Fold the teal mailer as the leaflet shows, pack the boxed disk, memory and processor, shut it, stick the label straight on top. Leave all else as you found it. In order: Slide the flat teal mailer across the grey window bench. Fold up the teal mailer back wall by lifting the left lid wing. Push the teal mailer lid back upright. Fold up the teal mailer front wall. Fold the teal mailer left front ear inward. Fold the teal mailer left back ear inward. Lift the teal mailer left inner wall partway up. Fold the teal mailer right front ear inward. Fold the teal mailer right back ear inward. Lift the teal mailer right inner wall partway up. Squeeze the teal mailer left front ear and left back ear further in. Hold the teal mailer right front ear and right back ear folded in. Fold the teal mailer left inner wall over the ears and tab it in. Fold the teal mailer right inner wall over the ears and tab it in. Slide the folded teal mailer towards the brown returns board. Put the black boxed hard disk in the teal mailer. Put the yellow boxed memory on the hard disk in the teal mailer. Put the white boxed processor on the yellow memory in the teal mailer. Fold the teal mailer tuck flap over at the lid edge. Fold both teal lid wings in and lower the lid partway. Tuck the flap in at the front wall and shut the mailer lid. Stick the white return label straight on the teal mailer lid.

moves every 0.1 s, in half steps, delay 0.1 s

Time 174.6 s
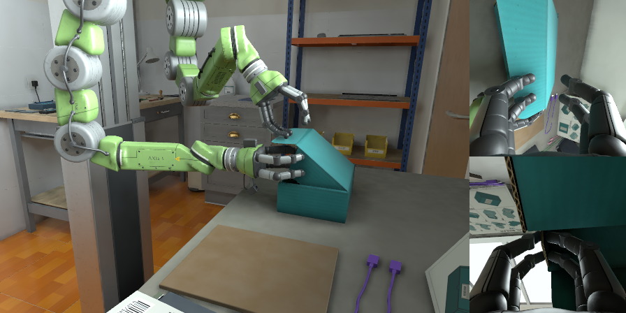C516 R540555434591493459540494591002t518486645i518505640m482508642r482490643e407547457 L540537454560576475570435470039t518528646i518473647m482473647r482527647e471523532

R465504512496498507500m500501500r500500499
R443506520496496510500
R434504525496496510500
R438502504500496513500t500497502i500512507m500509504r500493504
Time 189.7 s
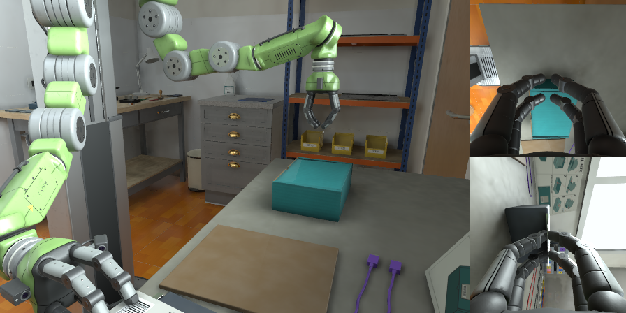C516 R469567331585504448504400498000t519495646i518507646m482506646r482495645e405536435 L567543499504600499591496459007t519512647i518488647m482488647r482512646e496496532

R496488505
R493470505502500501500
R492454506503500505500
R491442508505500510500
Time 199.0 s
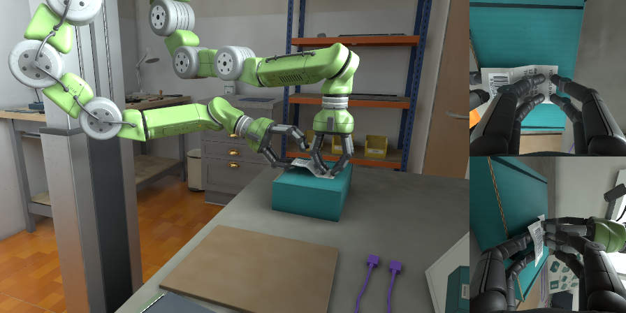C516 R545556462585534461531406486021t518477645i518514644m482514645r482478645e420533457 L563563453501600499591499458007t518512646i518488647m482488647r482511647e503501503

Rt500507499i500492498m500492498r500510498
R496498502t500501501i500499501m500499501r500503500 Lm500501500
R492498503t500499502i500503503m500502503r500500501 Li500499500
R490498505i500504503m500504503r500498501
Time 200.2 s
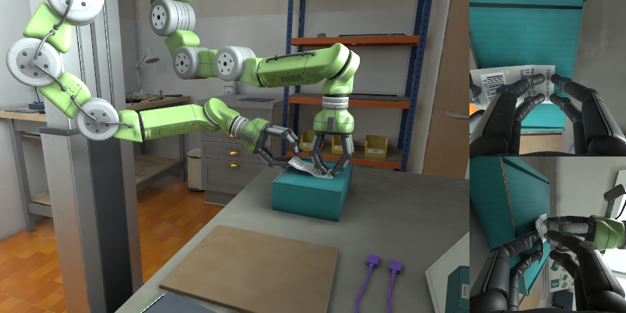C516 R542557463585534461531406486012t518481646i518510646m482510646r482482647e418534456 L563563453501600499591499458008t518512647i518487647m482488646r482512647e503501503

Li500501500
Ri500501501r500499500
Lr500503501
hold
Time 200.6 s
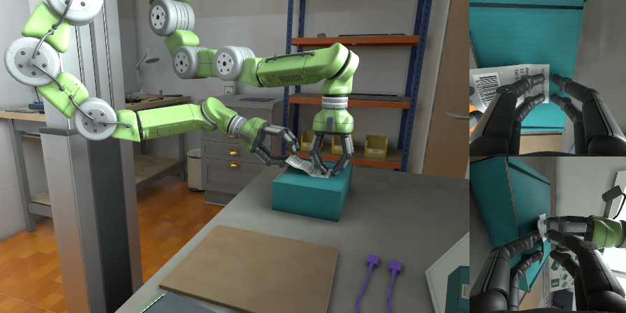C516 R541557464585534461531406486012t519482646i518510646m482511647r482482646e417534456 L563563453501600499591498458009t518512647i518487647m482488647r482513647e503501503

hold
R501500498 Lm500499500
R501502496 Lt500505502
Lr500502501
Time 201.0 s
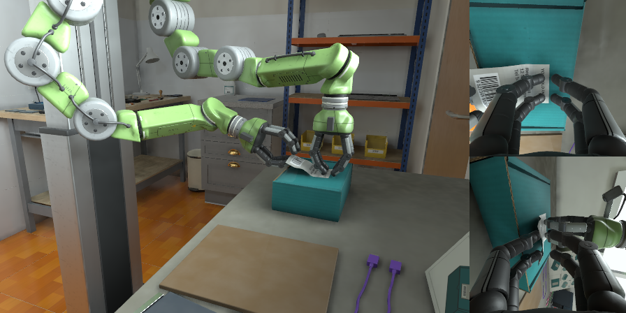C516 R541557464585534461531406486013t519482646i518511647m482511647r482482647e417534456 L563563453501600499591499458009t518513647i518487647m482488646r482513647e503501503

R500502497500500500500
Li500502500
Lt500504501
R497502500
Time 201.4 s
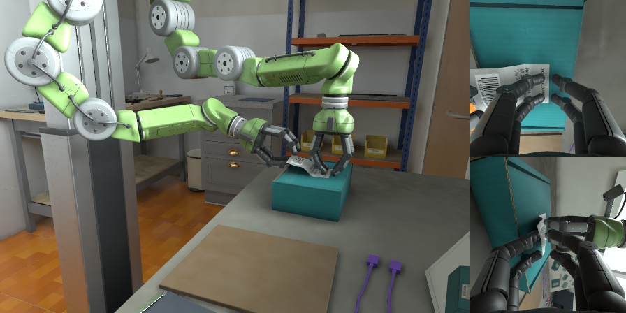C516 R541557464586534461531406486013t519482646i518511647m482511647r482482646e417534456 L563563453501600499591499458009t518512647i518488647m482488646r482512647e503501503

R494502500
R492500503
R492500503
R492500503t500501500i500506500m500506500r500501500
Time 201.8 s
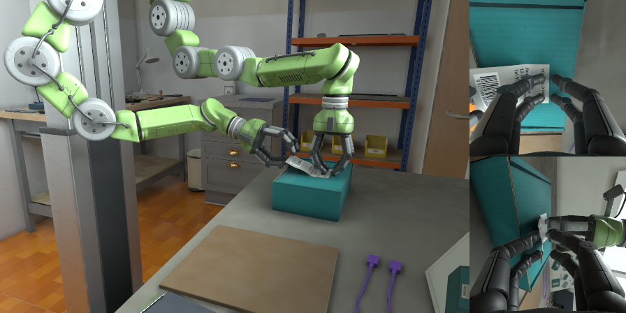C516 R540557464586534461531406486013t519482646i518511647m482511647r482482646e417534456 L563563453501600499591499458009t518513646i518488646m482488646r482513647e503501503

R492500503t500496500i500512500m500511500r500495500 Lm500501500
R493500505t500495500
Ri500507500m500507500r500496500 Lt500503502r500501501
Li500500501
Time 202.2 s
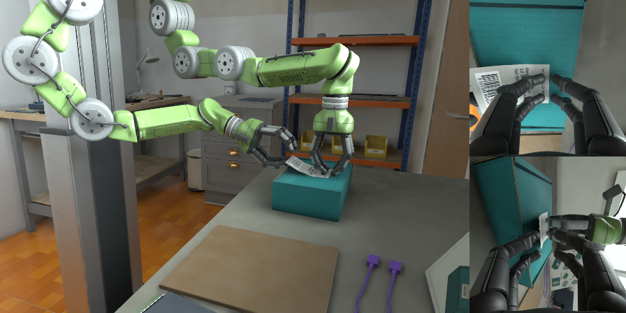C516 R538557465586534461531406486027t519478646i518521647m482520647r482478646e415534455 L563563453501600499591499458009t518513646i518488646m482488646r482513647e503501503

hold
hold
R474502478503500508500 Lm500499500
R451506452507500517500
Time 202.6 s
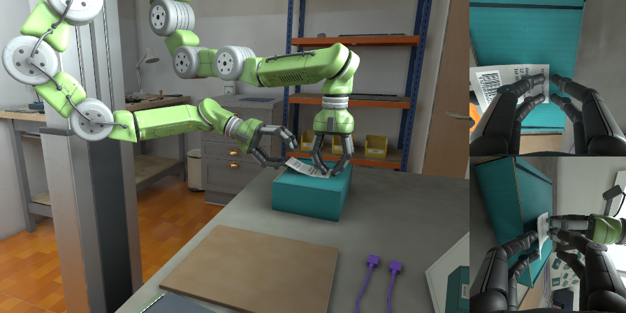C516 R538557465586534461531406486029t519477646i518522647m482522647r482478646e416534455 L563563453501600499591499458008t518512647i518488647m482489646r482512647e503501503

R444520436507500514500
R460534436 L493516505
R479538448 L484516510t500503501
R497530463 L471516515
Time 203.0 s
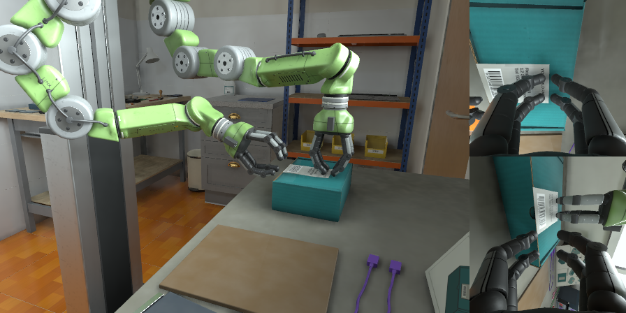C516 R528562452583542463538409482029t519477646i518523647m482523647r482478646e403532451 L563563453501600499591498458008t518513647i518489647m482488646r482513647e503501503

R503516481 L462516520i500499500
L456518523502500504500t500497499r500499499
L456516523t500496499
L456518523t500496499r500489497
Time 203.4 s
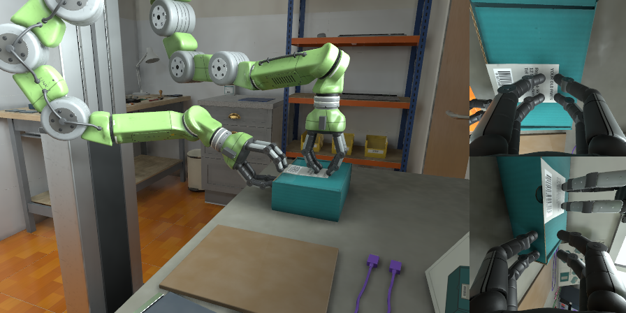C516 R529565448583542462538409482029t519477646i518523647m482523647r482478646e403532451 L558563455502600498591497458012t519516648i518488647m482488646r482521649e498504506

L456518523r500481496
L456520523r500473494
Rr500500501 L455520522r500464492
L455520522r500455489
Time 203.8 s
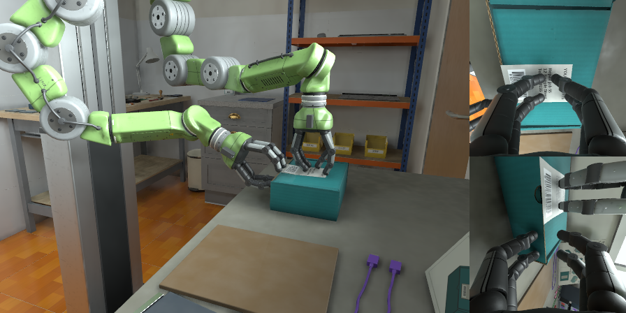C516 R528565448582542462539409482029t519477646i518523647m482523647r482477646e402532451 L552563459503600497591496459008t519512647i518488647m482488646r482541651e492508511

L464518517r500446485
Rt500502500i500496499m500496499r500503500 Lr500437481
Rt500505499i500491497m500491497r500508498 Lr500430476
Rt500508498i500488496m500488496r500511496 L482518506r500428473
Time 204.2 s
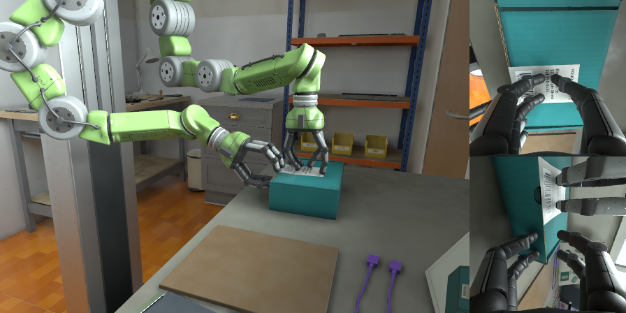C516 R527566449582543463540410483027t518478645i518521646m482521646r482478646e401532451 L548563461504600498592495461008t519512647i518488647m482488646r482550652e488509513

Rt500506499r500510497
Ri500497499m500497499r500508498
Rt501503501i500501501m500502501r500504500
Rt501497502i500511504m500511504r500492503 Lr500493497
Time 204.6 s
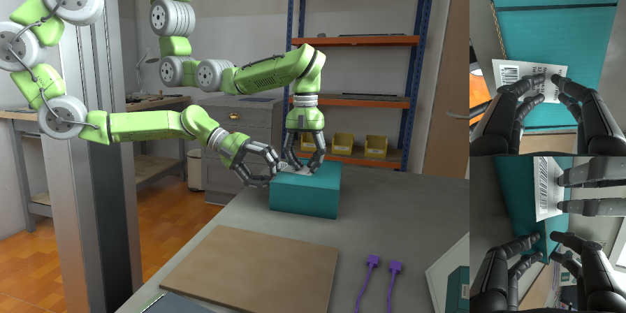C516 R527566449582543463540410483015t518480645i518511643m482511643r482485644e402532451 L547564461503600498592497460007t519512647i518489646m482488646r482502641e488510513

Rt501496502 Li500499500m500505499r500515509
Lr500520511
Lm500506499r500517509
Rt500498501 Lm500503500
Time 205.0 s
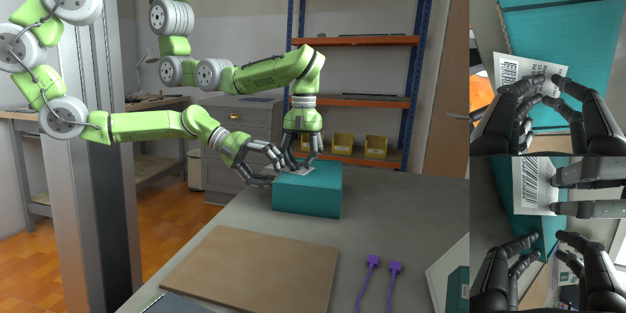C516 R528565449583542463539409483027t518478646i518521647m482521647r482478647e402532451 L546564461501600499591498458008t519512647i518488647m482486647r482502642e489509513

Rt500498501i500501500m500501500 Lm500501500r500505502
R504500501 Lm500499500
R485502508498492499500
R462502520497482497500
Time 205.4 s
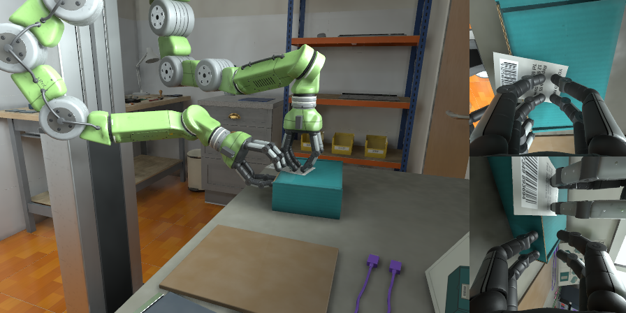C516 R528565449583542463538409483029t518477647i518522647m482522647r482478647e401532451 L546564461501600500591499458007t519512646i518488646m482488646r482511646e489509513

R458506540495488493500t500501500
R470504559493502486500 Lt500502501r500501501
R487504570493514483500 Lr500501501
R493506573492518482500 Lr500501501
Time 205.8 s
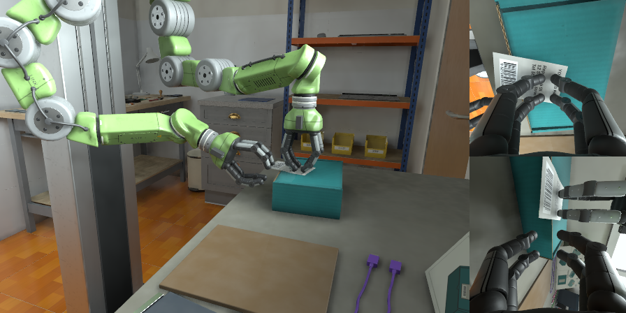C516 R521566456587537467535407487030t518477647i518522647m482522647r482478647e397533447 L546564461501600500591499458007t519511646i518488646m482488646r482512646e489509513

R494504574492520482500
R493504573492520482500
R491504572492520482500 Lr500502501
R495506567490518481500 Lt499502501
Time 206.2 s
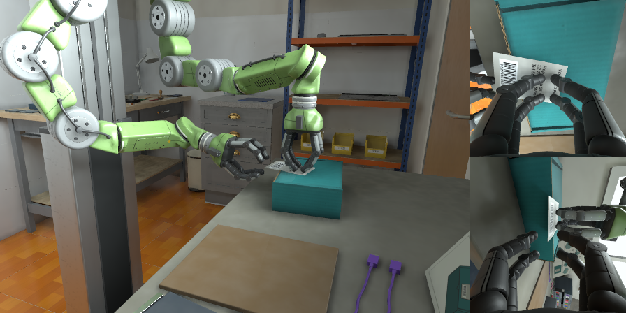C516 R519567472585522452520402490029t518477647i518522647m482522647r482478647e412539453 L546564461501600500591499458007t518511646i518488646m482488646r482511646e489509513

R510504543489514480500 Lt499503501i500499501
R528504508489508480500t500501500r500501500
R534504485490504484500 Li500499501
R531504479t500502500i500499500m500499500 Lt500503502
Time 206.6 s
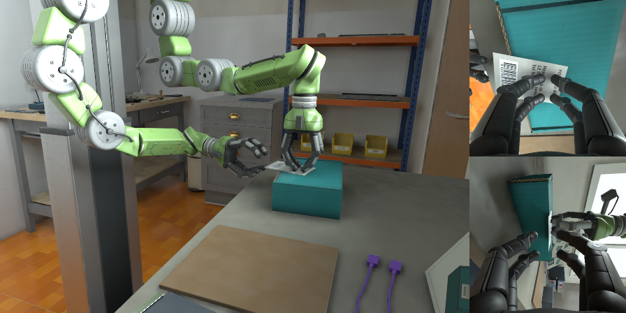C516 R521567479582508444506400496029t518477647i518522647m482522647r482478647e419541460 L546564461501600499591499458007t518512646i518488646m482488646r482512646e489509513

R527502481r500501500
R524500481
R516500487i500499500m500499500 Lr500502502
hold
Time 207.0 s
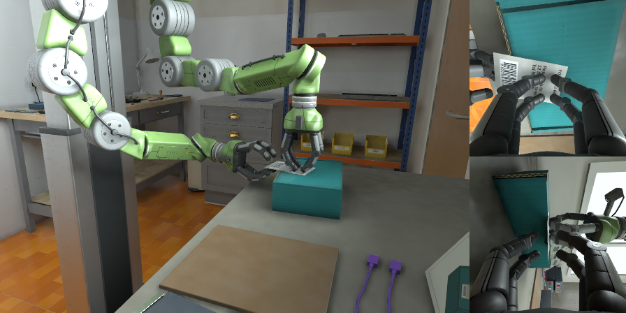C516 R527567475582503443503400498026t518479647i518522647m482522647r482479647e422541462 L546564461501600500591499458007t518511646i518489647m482488646r482512646e489509513

Li500498501
Rt500503500i500498500m500498500r500502500 Lr500503501
Rt500506500i500495500m500495500r500505500
Rt500506500i500495500m500495500r500505500
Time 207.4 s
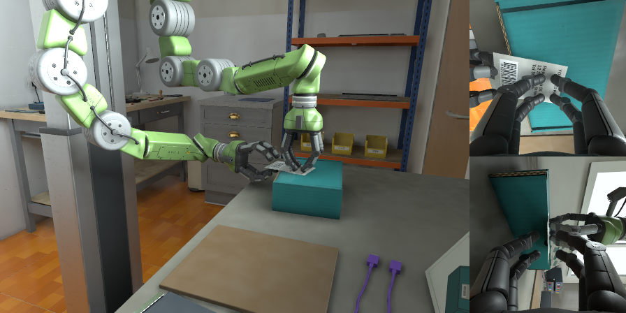C516 R528567474582504443503400498023t518481647i518520647m482520647r482480647e422541462 L546564461501600499591499458007t518511647i518488647m482488646r482511647e489509513

Rt500506500i500495500m500495500r500505500 Lt501504501r500504501
Rt500506500i500495500m500495500r500505500
Rt500506500i500495500m500495500r500505500
Rt500506500i500495500m500495500r500505500 Lt501504502
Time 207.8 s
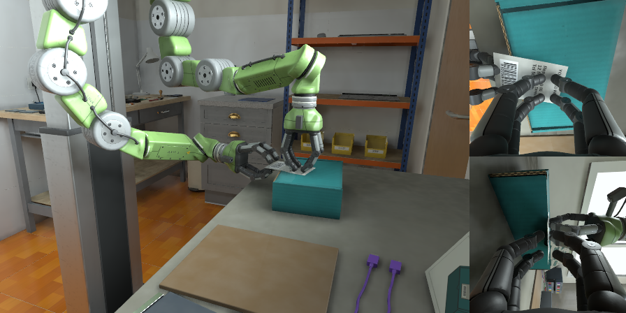C516 R528567474582504443503400498009t518489647i518514647m482514647r482486647e422541462 L546564461501600500591499458007t518512646i518489647m482488646r482512646e489509513

Rt500506500i500494500m500495500r500505500 Li500497501
Ri500494500m500495500r500505500
Ri500494500m500495500r500506500 Lt500504502
Rt500502499i500498499m500498499r500502499 Li500497501
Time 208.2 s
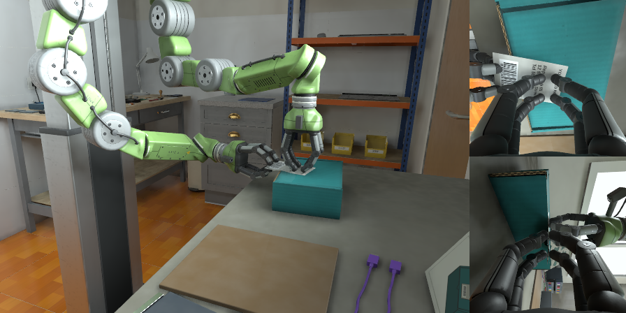C516 R528567474582504443503400498000t518495648i518508648m482508647r482492647e422541462 L546564461501600500591499458007t519512646i518488647m482488646r482512646e489509513

Rt500507497i500492496m500493497r500507497
Rt500511494i500487493m500487493r500512493
Rt500513493i500483491m500485492r500516492 Li500497501r500503502
L496500505
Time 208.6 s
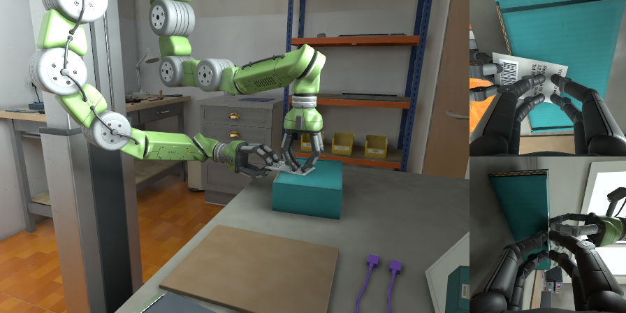C516 R528567474582504443503400498000t518496646i518508646m482507646r482494646e422541462 L546564461501600500591499458007t519512646i518488647m482488646r482512646e489509513

Ri500484492r500514493 L498486506499498504500i500497501
L504476520489496506500i500499500
L514472536477494509500t500499499i500501499r500499499
L518478550470492511500t500497498i500502499r500498498
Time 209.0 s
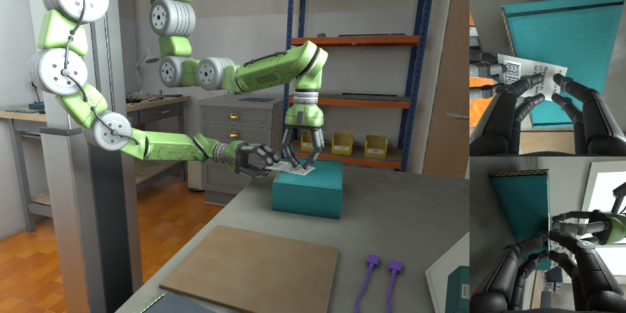C516 R528567474582504443503400498000t518496646i518507646m482506646r482495646e422541461 L547561463498600495592500460014t519516648i518486647m482488646r482515648e489508514

R499498502498500499500 L519482554468492512500
L521486555467492514500
L521488552467492514500t500499500r500499500
R497500500 L519494548467492514500
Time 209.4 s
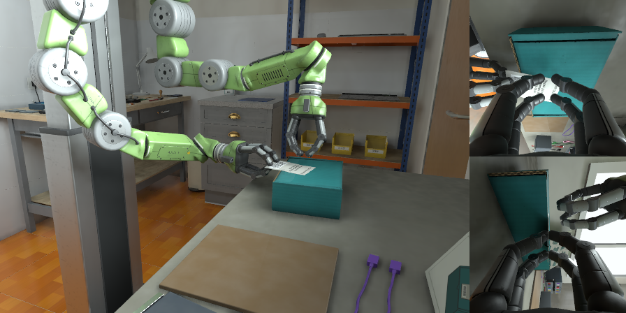C516 R528567474582503443502400498000t518496646i518507646m482506646r482495646e422541461 L551557473491595472594499465009t519513646i518487647m482488646r482512646e489509525

L516498543467492514500
L511512530468494512500
L504522517470498511500
L499528507478500507500
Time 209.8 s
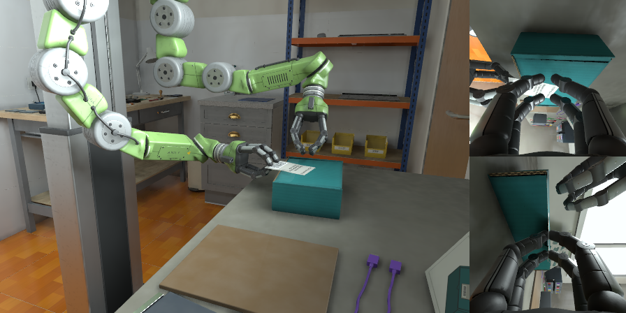C516 R528567474582503443503400498000t518496646i518507646m482506646r482495646e422541461 L554558480484585450595500470009t519512647i518488647m482488646r482512646e490511533

L497528503
L497520500497500500500
hold
R498492499505500507500 Lt500502501
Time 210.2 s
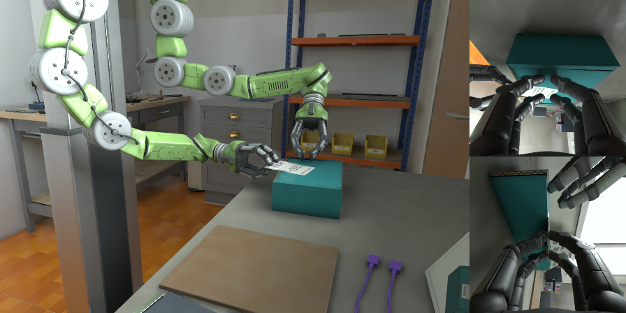C516 R528567474582503443502400498000t518496646i518507646m482506646r482495646e422541462 L555561481483581443595499470007t518511646i518487646m482488646r482512646e491514536

R501484498511500515500
R501478498513500519500
R501478498513500519500 Lt500503501
R503478497513500516500 Lt501503502i500501501
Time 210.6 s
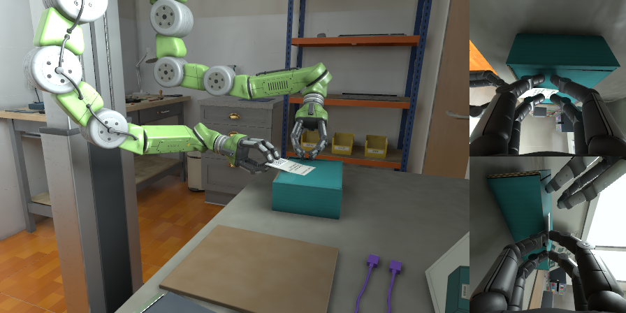C516 R529564474581517444514401491000t518496646i518507646m482506646r482495645e420539460 L555561481483581444595499470007t518511646i518488646m482488646r482512646e491514536

R504478495511500515500
R505478497509500513500
R504480495508500512500
R505478497506500511500 Lt501504501
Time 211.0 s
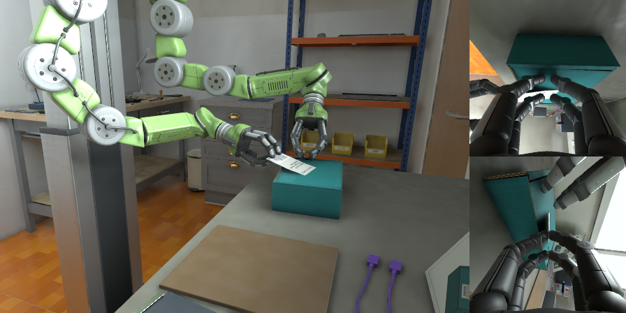C516 R529560473579529446524404484000t518496646i518507646m482506646r482495645e420537459 L554561481483581444595499470007t518511646i518488647m482488646r482512646e491514536

R505478497508500509500i500483492m500487494r500512494
R505480494506500508500 Lt501504502
R505480494506500508500
R507480495506500508500
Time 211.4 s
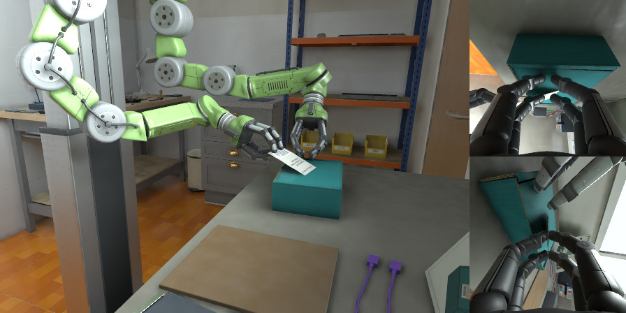C516 R531556472577536448530407480000t518496646i518507646m482506646r482495646e420535460 L554561481483581444595499470007t518511646i518488647m482488646r482512646e491514536

R505480497506500508500 Lt501504502
R505482494503500508500
R505480494503500508500 Lt501505502
R504486495503500505500
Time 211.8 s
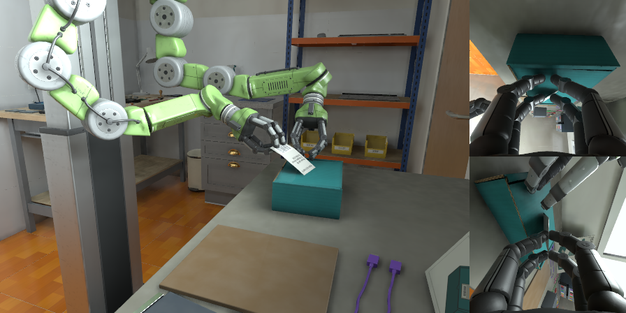C516 R532553472575541449534409477000t518496646i518507646m482506646r482495646e421534460 L554561481483581444595499470007t518511646i518488647m482488646r482512646e491514536

hold
R500500500
hold
Lt501506502
R503492497500500497500 Li500499500
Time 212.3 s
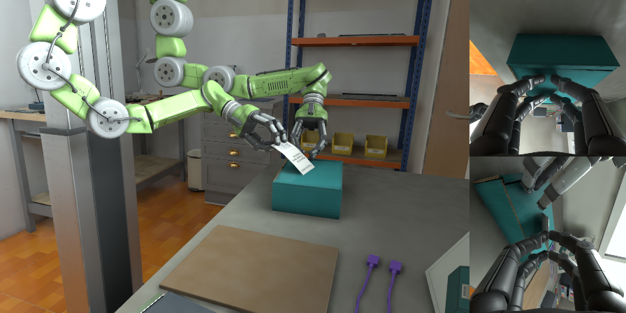C516 R532552472575543449536410476000t518496646i518507646m482506646r482495646e422533460 L554561481483581444595499470007t518511646i518488647m482488646r482512646e491514536

R505482494497500495500
R510476488494496492500
R517478483494490489500
R525488474494480489500
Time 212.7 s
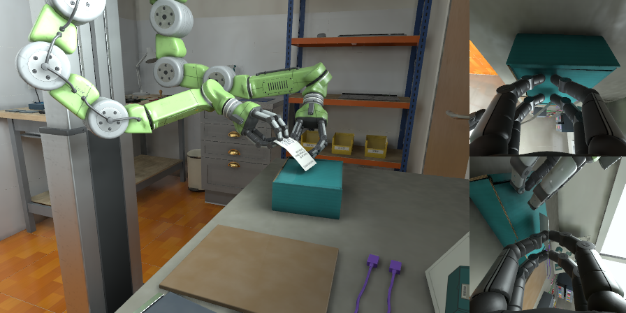C516 R534548470577539450533408479000t518496646i518507646m482506646r482495646e422534460 L554561481483581444595499470007t518511646i518488646m482488646r482512646e491514536

R527496468495472490500 Lt502507502
R527502465497468492500
R527502468497468492500 Lt502507503
R520502477497478495500 L496512499
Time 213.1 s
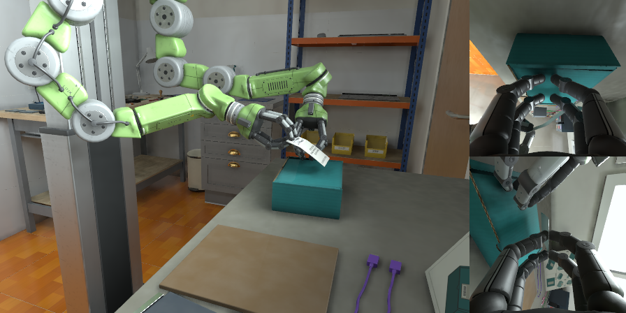C516 R540547464588533464530405487000t518496646i518507646m482506646r482495646e416535456 L554561481483581444595499470007t519511646i518488646m482488646r482512646e491514536

Lt501507503
R501500498500496500500
hold
Lt501508503
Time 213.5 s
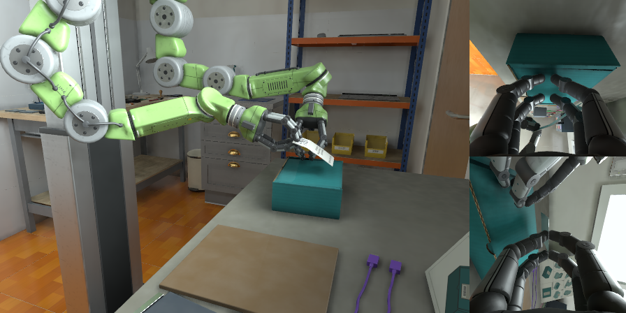C516 R542547463590531471530405491000t518496646i518507646m482506646r482495646e413535454 L554561481483581444595499470008t519511646i518488647m482488646r482512646e491514536

Ri500482491r500511495 L496512499
R501512498 L497496495504500501500i500501500
R503528500 L499478492506500500500i500501500
R503536500502500501500 L509466481517502496500i500501500
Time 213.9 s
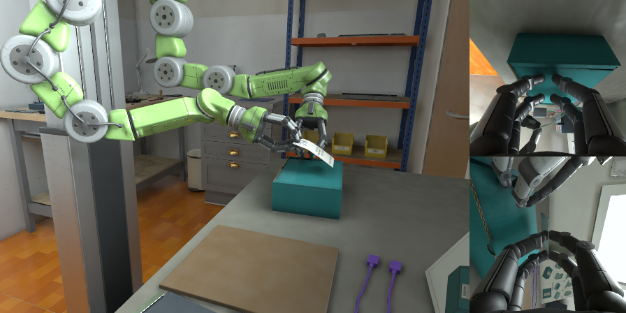C516 R542549463591531471530405491000t518496646i518507646m482506646r482495646e413535454 L554561480483582445595500470012t519516648i518488647m482488646r482512646e491514535

R498530499500500503500 L519464474526502491500t499497499i500499500
R497524497502500504500 L522468469533500489500t499494498i500499500
R498524499502500504500 L523472467535500488500t499494498
R498518499 L518478460536500489500
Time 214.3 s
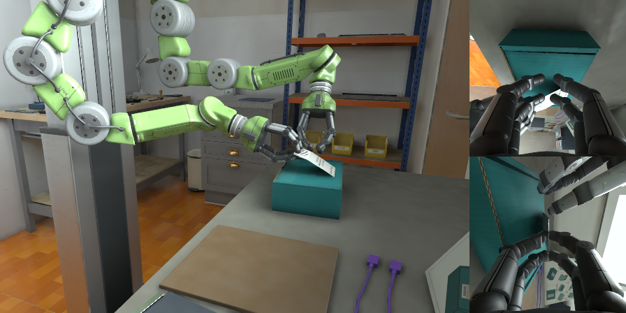C516 R543556462590534471532406490000t518496646i518507646m482506646r482495646e414536455 L559554475488592464595500469010t519514647i518488647m482488646r482512646e496507527

L512486452535500490500
R497500500 L503496442535500490500
L494504434535500490500
L488520437532500493500
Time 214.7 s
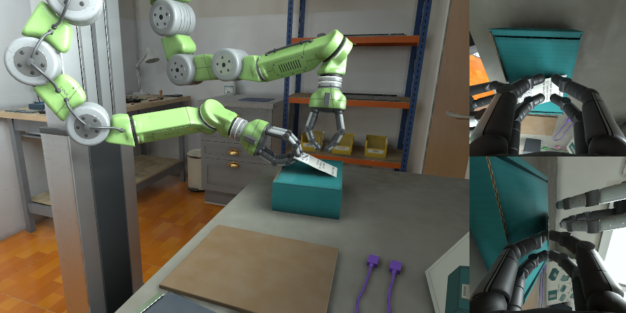C516 R543557462590534471532406490000t518496646i518507646m482506646r482495646e414536455 L561553466493599485595502469009t518512647i518488647m482488646r482512646e500501518

L488536447526500494500
L492544467517500496500
L495542488
L499536502
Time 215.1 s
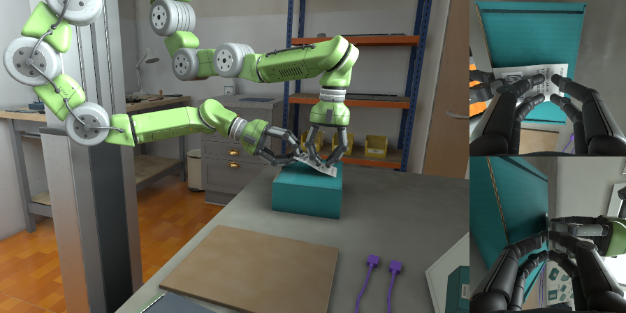C516 R542557462590534471532406490000t518496646i518507646m482506646r482495646e414536455 L560560457496600502595504469009t518512647i518488647m482488646r482512646e502498505

L498530506
L497518503498500499500
L495516503
Lr500502501
